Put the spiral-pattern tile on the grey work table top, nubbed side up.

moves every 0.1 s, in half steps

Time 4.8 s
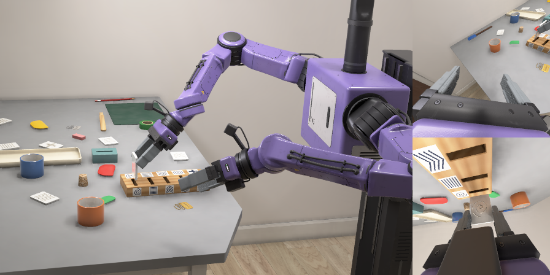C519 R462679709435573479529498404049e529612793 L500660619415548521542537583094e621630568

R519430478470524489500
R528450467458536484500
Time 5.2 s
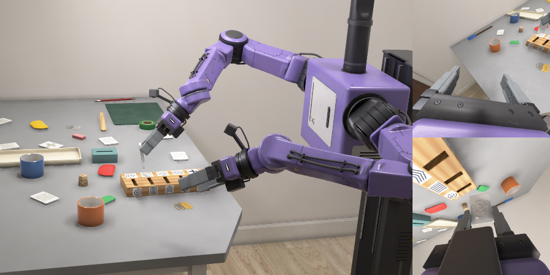C519 R467670703437573474506471404049e530611794 L500660619415549521542537583094e621630568

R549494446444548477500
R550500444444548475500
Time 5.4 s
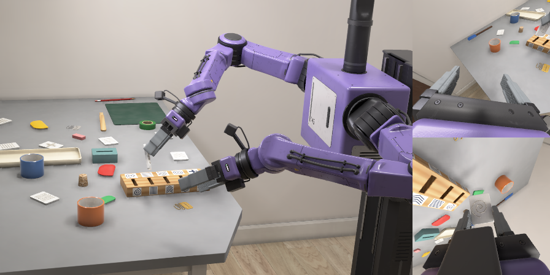C519 R472670698438573471489455411049e529613793 L500660619415549521542537583094e621630568

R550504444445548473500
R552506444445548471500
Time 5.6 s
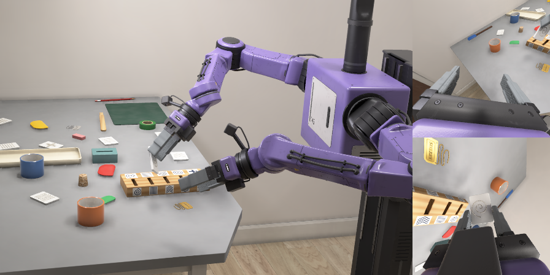C519 R476670693440573468472443423049e528616792 L500660619415549521542537583094e621630568

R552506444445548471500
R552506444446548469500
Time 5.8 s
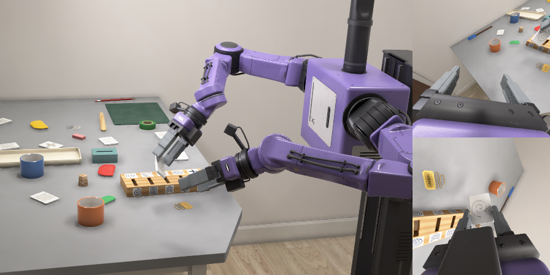C519 R481671688441573464456434439049e527620790 L500660619415549521542537583094e621630568

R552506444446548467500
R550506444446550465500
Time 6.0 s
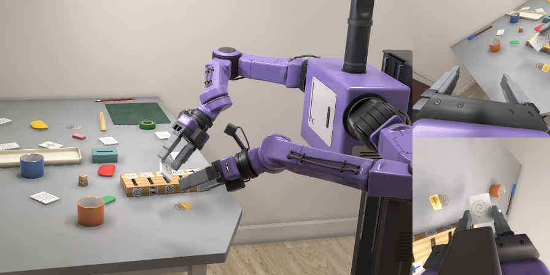C519 R486672683443572461441431459049e526623788 L500660619415549521542537583094e621630568

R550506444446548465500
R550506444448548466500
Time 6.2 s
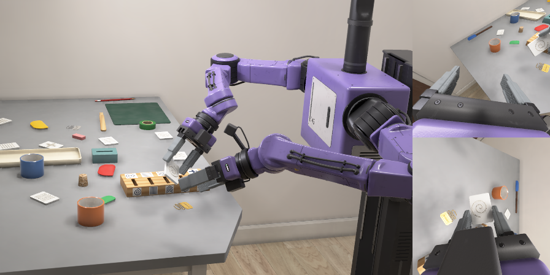C519 R489672679444572459431432475049e525628785 L500660619415549521542537583094e621630568

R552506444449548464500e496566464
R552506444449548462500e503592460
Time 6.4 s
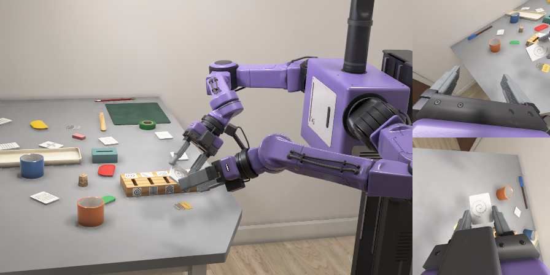C519 R495673672446571455420440501049e524633782 L500660619415549521542537583094e621630568

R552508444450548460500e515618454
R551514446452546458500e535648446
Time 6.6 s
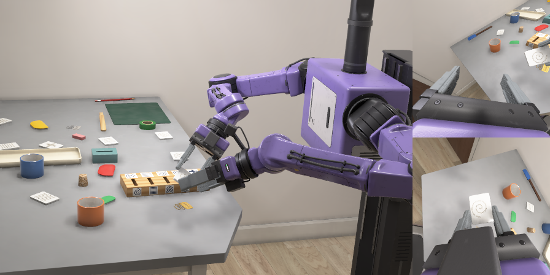C519 R499673667449571452415453522049e525643778 L500660619415549521542537583094e621631568

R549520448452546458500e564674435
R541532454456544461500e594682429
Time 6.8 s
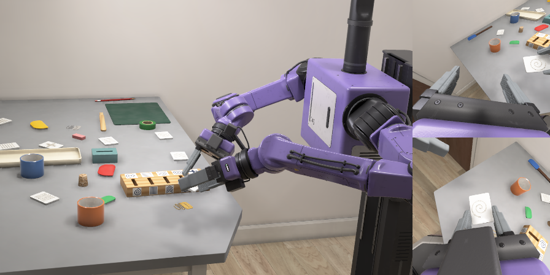C519 R504675662451570448413469540049e529657773 L500660619415549521542537583094e621631568

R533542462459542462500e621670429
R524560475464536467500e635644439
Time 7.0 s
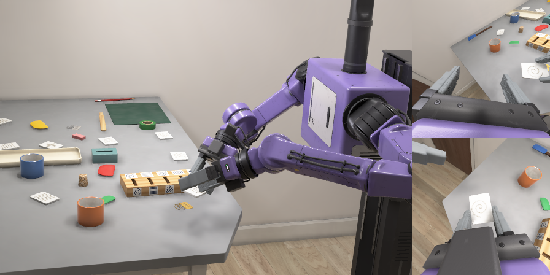C519 R507679659453570445417486553049e539673766 L500660619415549521542537583094e621631568

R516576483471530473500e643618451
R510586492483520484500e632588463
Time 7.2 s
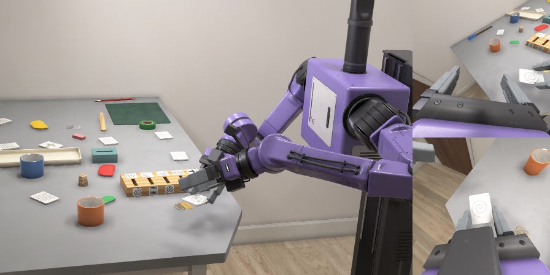C519 R508684658454569444420495560049e552685761 L500660619415549521542537583094e621631568

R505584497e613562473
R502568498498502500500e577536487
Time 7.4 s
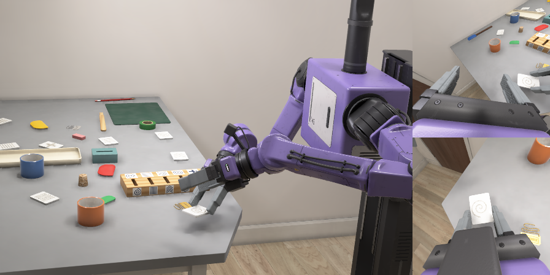C519 R508694658454569444423500564049e562691758 L500660619415549521542537583094e621631568

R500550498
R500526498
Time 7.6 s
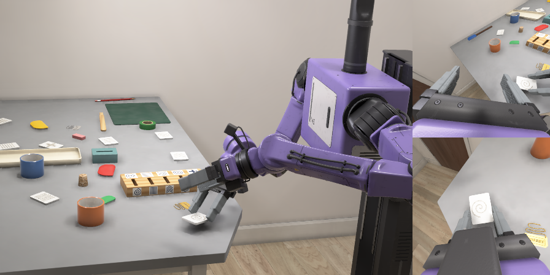C519 R508698657454568444423500563049e567693758 L500660619415549521542537583094e621631568

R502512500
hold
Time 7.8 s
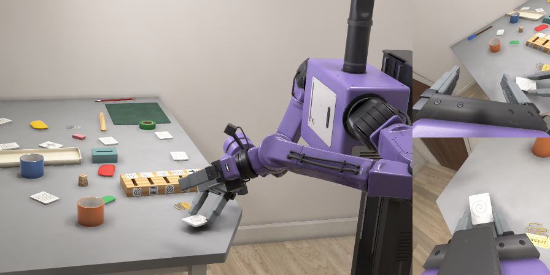C519 R508699658454568444423500563049e568693758 L500660619415549521542537583094e621631568

hold
hold
R500500500
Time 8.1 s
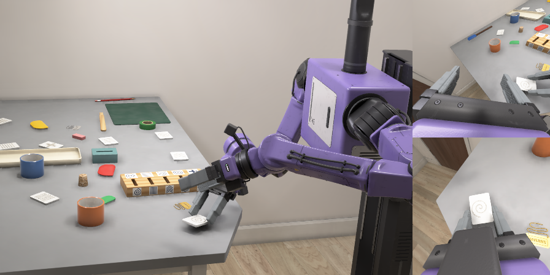C519 R508699658454568444423500563049e568693758 L500660619415548521542537583094e621631568

R498504500505500495500
R498510500512500491500
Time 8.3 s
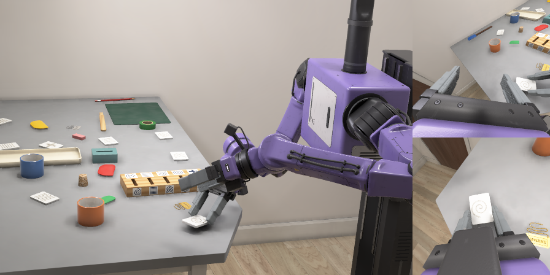C519 R508699658454569444423500563049e568693758 L500660619415548521542537583094e621631568

R500512500515500487500
R500514500515500487500
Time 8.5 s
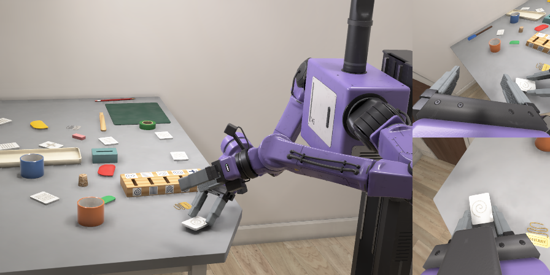C519 R508701658458575448423500563049e565692757 L500660619415549521542537583094e621631568

R500514500
R500512500505500495500
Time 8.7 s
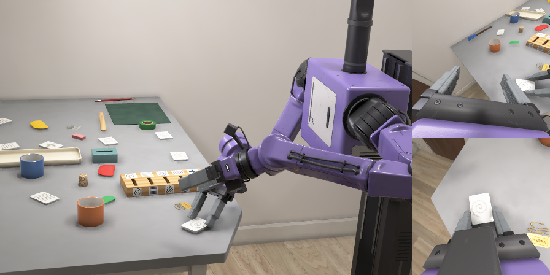C519 R508702657460577451423500563049e563691755 L500660619415549521542537583094e621631568

R502512500
R502512500
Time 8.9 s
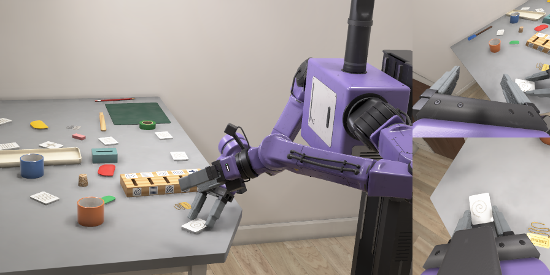C519 R508702657460577451423500563049e563691755 L501660619415548521542537583094e621631568

R500500500500500500500
hold
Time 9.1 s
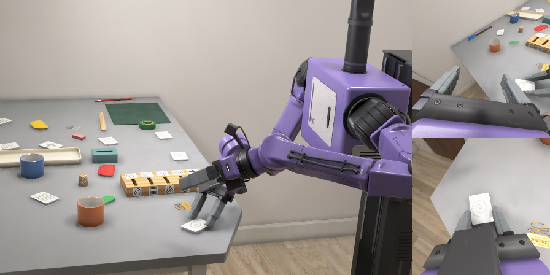C519 R508702657460577451423500563049e563691755 L501660619415548521542537583094e621630568

hold
hold
hold
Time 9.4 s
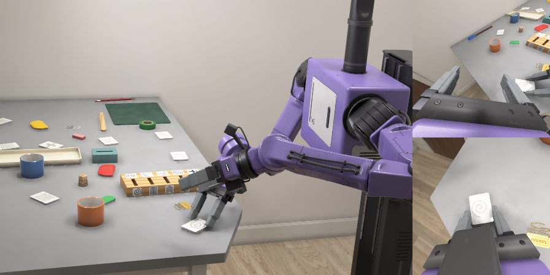C519 R508702657460577451423500563049e563691755 L500660619415548521542537583094e621631568

hold
R502500500500500500521
hold
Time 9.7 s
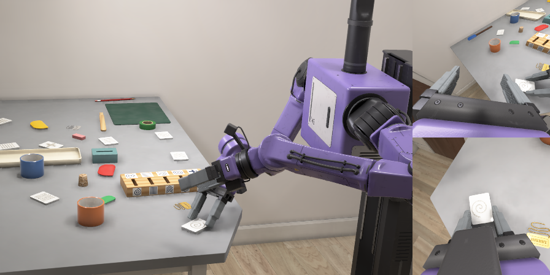C519 R508702657460577451423500563050e563691755 L500660619415548521542537583094e621631568

hold
R500500500
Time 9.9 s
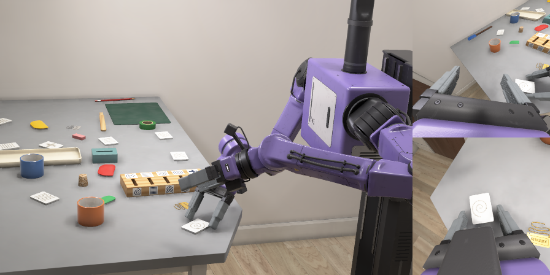C519 R508702657460577451423500563070e563691755 L500660619415548521542537583094e621631568

R502496502
R505484507
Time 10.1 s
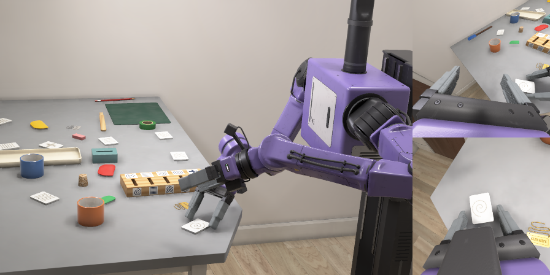C519 R508702658460577451423500563070e563691755 L500660619415548521542537583094e621631568

R509464512
R517440522
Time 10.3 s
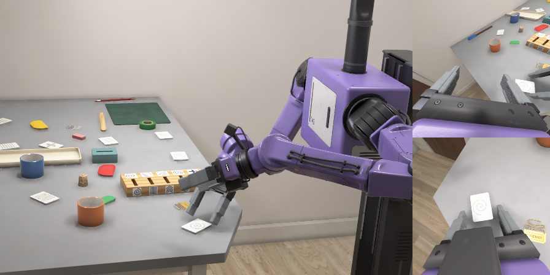C519 R509698659460577451423500563070e562690756 L500660619415548521542537583094e621631568

R524420530500500500524
R527406535
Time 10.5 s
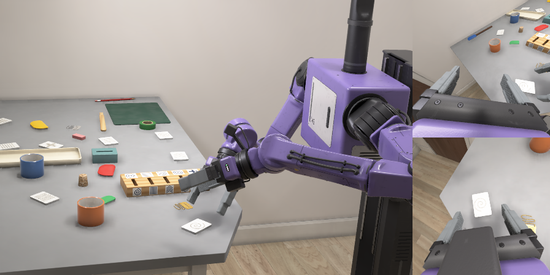C519 R512691662460577451423500563094e560689758 L500660619415548521542537583094e621631568

R529404535
R525414533
